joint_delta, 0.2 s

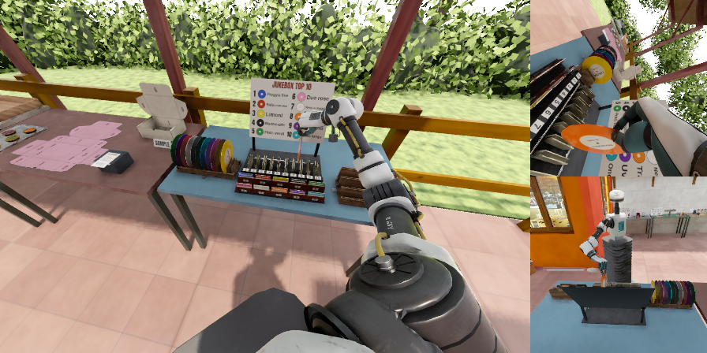R joints 35 56 81 73 -67 -58, 568 -550 269, 43 -23 -87, 72 67 18, 0, tips 15 42 124, 17 52 125, 6 46 63, -10 43 56, -22 42 50. Torso joints 355. Base. Head -32 43. Camera 77 -50 680, 60 -38 -70, -52 -85 1

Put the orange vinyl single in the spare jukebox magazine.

R456534473561542451500t506526487i505474486m500500500r500500500l500500500 B500500500
